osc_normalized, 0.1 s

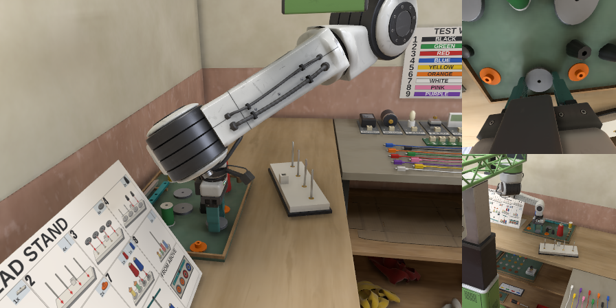R 651 -99 26, 0 0 -100, 3 -100 0, 53. Base. Camera 426 712 548, 20 -90 -38, -98 -20 -4

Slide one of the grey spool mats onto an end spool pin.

[-0.025, -0.057, 0.078, 0.000, 0.000, 0.000, 0.08, 0.000, 0.000, 0.000]
